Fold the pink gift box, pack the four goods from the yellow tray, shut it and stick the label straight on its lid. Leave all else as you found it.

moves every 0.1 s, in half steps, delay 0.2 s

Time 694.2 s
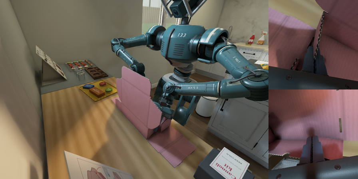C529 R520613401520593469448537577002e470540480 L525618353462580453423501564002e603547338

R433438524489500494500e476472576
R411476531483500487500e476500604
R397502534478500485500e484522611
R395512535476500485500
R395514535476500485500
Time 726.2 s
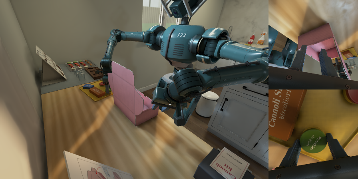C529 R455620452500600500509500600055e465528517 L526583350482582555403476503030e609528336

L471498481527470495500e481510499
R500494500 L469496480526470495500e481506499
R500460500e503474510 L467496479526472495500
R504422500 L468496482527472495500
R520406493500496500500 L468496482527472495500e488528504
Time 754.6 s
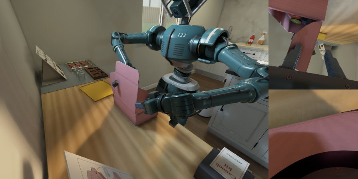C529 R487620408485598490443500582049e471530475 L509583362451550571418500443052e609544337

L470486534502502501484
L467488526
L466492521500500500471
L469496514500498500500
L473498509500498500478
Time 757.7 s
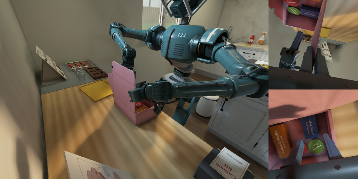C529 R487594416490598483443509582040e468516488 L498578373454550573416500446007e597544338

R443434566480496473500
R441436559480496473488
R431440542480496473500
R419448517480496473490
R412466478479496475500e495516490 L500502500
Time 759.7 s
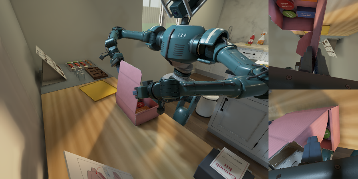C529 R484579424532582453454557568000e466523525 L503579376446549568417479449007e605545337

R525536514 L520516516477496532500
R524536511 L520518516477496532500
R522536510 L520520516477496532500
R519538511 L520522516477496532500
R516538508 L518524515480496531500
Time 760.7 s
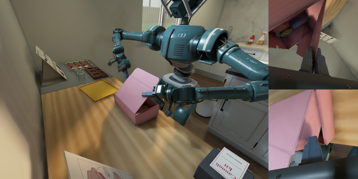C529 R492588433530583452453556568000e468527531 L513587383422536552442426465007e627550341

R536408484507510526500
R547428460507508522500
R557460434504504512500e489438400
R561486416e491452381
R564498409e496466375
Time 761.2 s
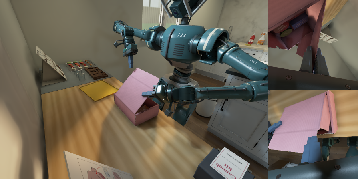C529 R499566431508589455449543575000e469512529 L513587384422536551442426465007e627549341

R565500407e506474376
R565502407e516478378
R565500407
R565500407499500497500
R564510421 L500502500499500502500
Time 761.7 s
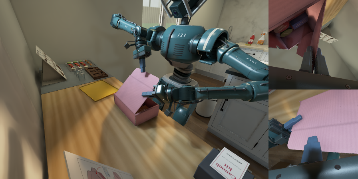C529 R515565407507589456448541575000e470503497 L513587384422537551442426465007e627549341

R559534469 L500504500499500504500
R550556510e513508466 L502506501498500506500
R534562523e503514482 L502506501498500506500
R523562517e501522481 L500504500498498506500
R513566511e496532482 L500502500498498506500
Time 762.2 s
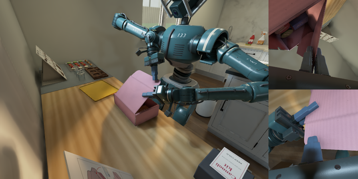C529 R529573397507589455449542575000e476503476 L514588384422535551444424467007e628550341

R503566503e496536483 L500500500497498507500
R491564496e494538487 L500500500497498507500
R481562489 L500500500499498508500
R468556482 L502500501499498508500
R465544478 L503500503499498508500
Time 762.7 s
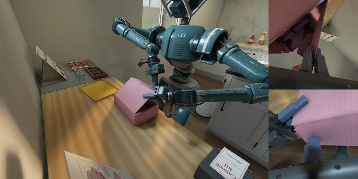C529 R531587398507588454449543574000e476510472 L515590384420533549449419471007e629552342

R471526485
hold
hold
hold
R497514501 L506510507494502511500
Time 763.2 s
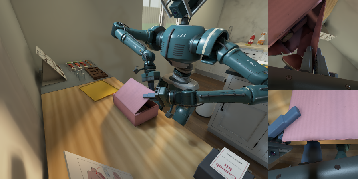C529 R526594395508589455449543575000e475516471 L515590384417531548453416472007e631554343

R503528503 L509520510489502519500
R504538506 L511526511485502524500
R502534505e504518489 L511524511485502524500
R499522502e503512493 L510524508485500524500
R498504506502500501500 L511524506485500522500
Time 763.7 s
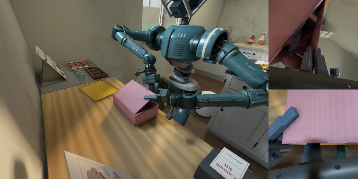C529 R528600396508589455449543575000e475519470 L516593385414524546464409480007e634560347

R498478529509500504500 L507518505492500516500
R497452552516500508500
R483438556525498514500
R466442545531498514500
R432464521533498515500
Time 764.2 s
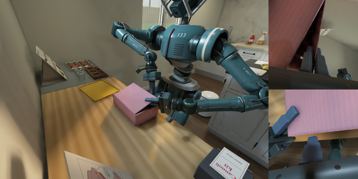C529 R528595404505592462447535577000e475515471 L517597386412517544476404488007e638571355

R409492502532500518500
R427520496528500517500e515496478
R463534497524500515500e521504461 L500502500500500500510
R487526500515500510500 L500502500500500500506
hold
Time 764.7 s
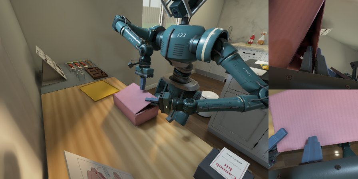C529 R512592407492599488444505582000e477506472 L518597387412517544476404488008e639571355

hold
L501498496
L515496476e520504514
L531494452501500503505
L542494441e541496522
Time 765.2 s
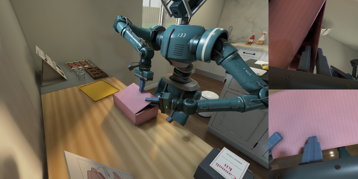C529 R511593407489599492444500583000e480507468 L518597386412517544476404488013e639571355

R499506502 L538496444500500500500e533496519
R501518503 L524498464e520500514
R503532503 Le506502507
R506538502
R504538501
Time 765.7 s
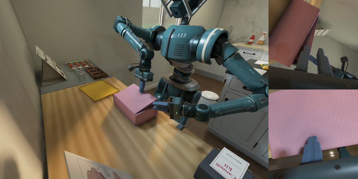C529 R512596407488599492444500583000e479508468 L526596374412516544476404488018e647570360

R504530501
R502524501
R502522501
R502520501
R502512501
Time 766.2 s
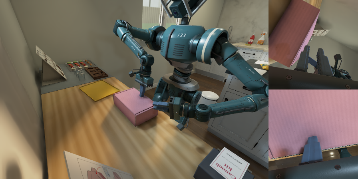C529 R512604408488599492444500583000e479512465 L526596374412516544476404488018e647570360

hold
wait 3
L500502496
hold
hold
L500500500
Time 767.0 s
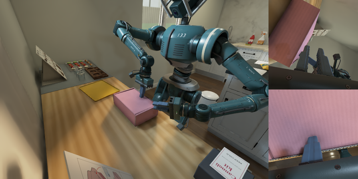C529 R512604408488599492444500583000e479513465 L526596374412516544476404488018e647571360

hold
R502506501500500500510 L506500496
R498476499 L540500479497494503500
R490444498500500500517e500466517 L578500459495486507500e571484550
R468430488e495462526 L597498451495482507500e582498584
R448444478500500500508e493478525 L601498448493482506500e571518606
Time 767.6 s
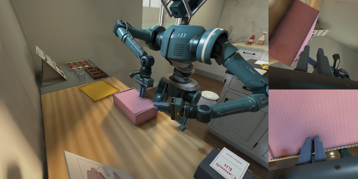C529 R512603408488599492444500583010e479512465 L529596372411516543477403488018e650570362

R430462471e490494520 L598502443493482506500e555528610
R422470469500500500508 L598506439493482508503e539526600
R422472469 L597508436495482509500e521526587
R428476471 L593512435495484509500e507528573
R453486482 L590514431495484507500e495534560
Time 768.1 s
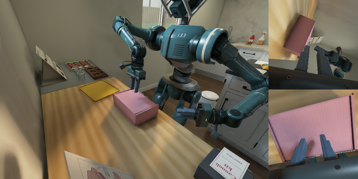C529 R499590402489599492444500583035e477507471 L554596359405512528485402491019e667572386

R481496493 L589514429493482506500e489532547
L589514429493482508500e489522528
L587516428495482509500
L583516422495482509500
L577518416495482507500
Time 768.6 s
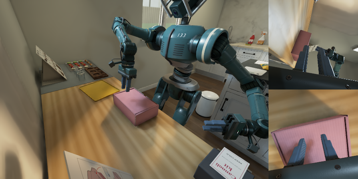C529 R489586398489599492444500583035e477508472 L578599341401508512492400495021e666579400

L567516408493484506500
L555516410493484506500e466520455
L533510440496488505500e471520470
L513506477
hold
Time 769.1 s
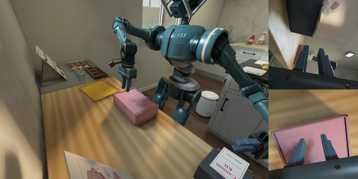C529 R489587398489599492444500583035e477508472 L597603319400501497499400499021e661583393

hold
L488500493
L476500485500500500497
L471500481
L472500483
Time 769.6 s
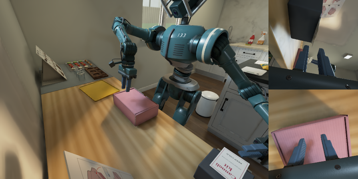C529 R489587398489599492444500583035e477508472 L598603316400500495500400500021e659584392

L474500484
L474498484
L483500489
L493500495500500500497
hold
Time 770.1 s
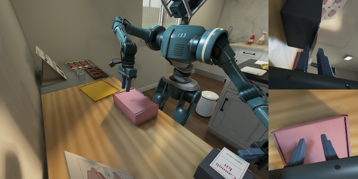C529 R489587398489599492444500583035e477508472 L591603311400500495500400500018e655585387

L500500500500500500484
hold
hold
hold
hold
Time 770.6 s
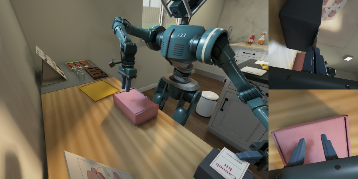C529 R489587398489599492444500583035e477508472 L590603311400500495500400500001e655586386

Le512488496
Le520478493
L502498501e521474491
L504478501e522476498
R500500500 L503452503e526476505
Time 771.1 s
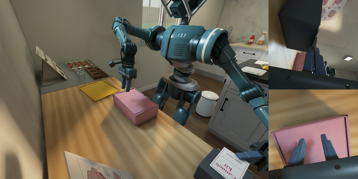C529 R489587398489599492444500583035e477508472 L590603311400500495500400500000e657583385

L501438509
L491440518
L469458542
L447476566499500502500e515506546
L436490580499502504500e510512553
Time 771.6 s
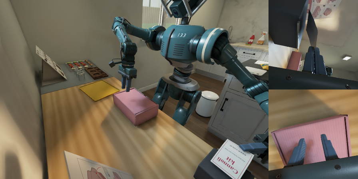C529 R489587398489599492444500583035e477508472 L590592313400501495499400500000e663578387

L432498583499502504500e504514551
L430504583e499516549
L430504583499500502500e498516546
L430504583499500504500e495516541
L430504585
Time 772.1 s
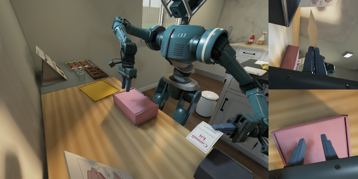C529 R489587398489599492444500583035e477508472 L573590332400499496501400501000e665580400

L430504585497502501500
L432504583497502501500
L432504583e488514521
L430502583499500502500e487512517
L430502583499502502500e482516513
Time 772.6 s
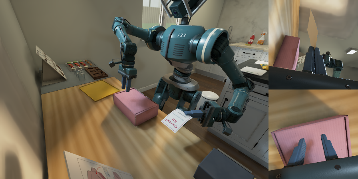C529 R489587398489599492444500583035e477508472 L555591354400497496503400502000e663585409

L430504583499502502500e479520511
L430506583499502502500e476522506
L430504583e474522501
L432504585497502501500e470524495
L432506585e466526489
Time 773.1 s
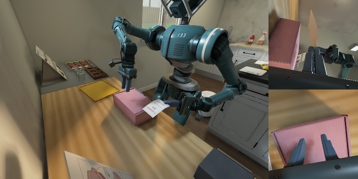C529 R489587398489599492444500583035e477508472 L537592375400494496505400503000e658589413

L430506585499502502500e460530483
L430506585499500502500e452530469
L430508583
L433508582497502501500
L456508554
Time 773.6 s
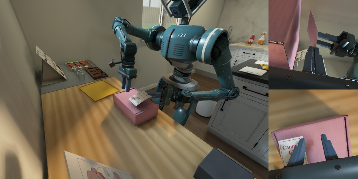C529 R489587398489599492444500583035e477508472 L519592397400492497508400505000e648597411

hold
hold
hold
hold
hold
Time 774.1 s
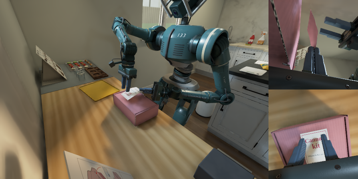C529 R489587398489599492444500583035e477508472 L509593409400491497509401506000e639601405

R498530499 L497510503504502495500
R497558497 L496522505506502489500
R497570497 L495532502508500486500
R497562497 L495530502509500488500
R498546499 L499518504505500493500
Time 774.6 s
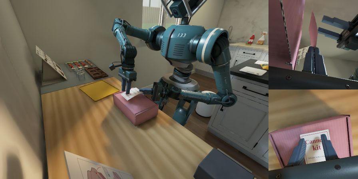C529 R489592398489599492444500583035e476512470 L509595409400495498505400503000e638600398

R498534499
R500526500e503508493
R500524500 L500500500500500500510
R497520501 L499498502500500500509
R499520502500500500500 L500498500
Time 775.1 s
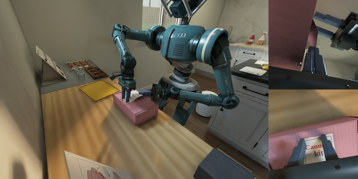C529 R489603397489599492444500583035e476518468 L508599409400501497499400500000e636600394

hold
hold
Le498498489
L498502499e493494474
L502502501e494492470
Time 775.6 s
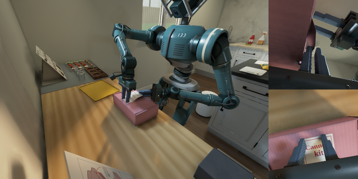C529 R489603397488599492444499583035e477517467 L509599410400500497500400500008e636600393

L514498509e508492484
L525494518e523490502
L534494523e532490516
L531496520e529490513
L517500511e510492485
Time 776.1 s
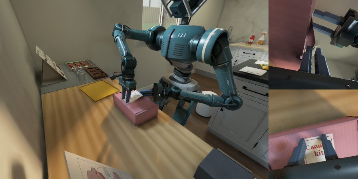C529 R489603397488599493444499583035e477517467 L512599411400501497499400500008e637598389

L505500504e486490456
Le474488443
Le471486442
Le468484443
L502504501e473486453
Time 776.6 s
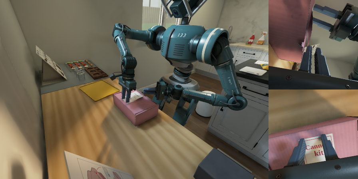C529 R489603397487599493444499583035e477517467 L516598415400500497500400500008e638595384

L512506509e490488475
L518512513501502498510e502492488
L509524505e501498496
R503520503 L495530496500500500500e496504500
R517520513 L491520495
